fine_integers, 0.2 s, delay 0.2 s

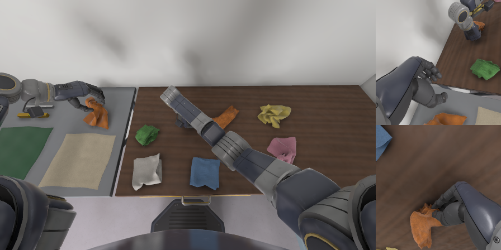R 517 -69 832, 10 -89 -45, -5 45 -89, 0, tips 14 38 124, 22 51 126, 4 50 126, -12 46 122, -28 49 109. L 496 365 1000, 15 -19 -97, -61 76 -24, 36, tips 15 -21 124, 21 -72 125, 4 -72 125, -12 -72 122, -28 -74 109. Base. Head 0 57. Camera 103 2 1471, 54 0 -84, 0 -100 0
51678,-6949,83223,-1423,26193,-16153,0,1443,3804,12438,2196,5077,12581,390,5025,12576,-1216,4649,12199,-2781,4893,10927,49557,36456,100039,-10139,28671,-3482,3571,1495,-2147,12426,2069,-7201,12522,407,-7236,12537,-1224,-7243,12159,-2755,-7437,10895,0,0,0,-9,10012

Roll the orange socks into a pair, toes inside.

51689,-6869,83361,-1431,26300,-15995,0,1643,5304,11838,2096,4677,12281,390,5225,12376,-1216,5349,12099,-2881,5893,11027,49553,36449,100044,-10139,28671,-3481,3556,1509,-2136,12426,2145,-7123,12452,397,-7169,12485,-1228,-7280,12163,-2748,-7421,10895,-1,-3,0,-11,10010
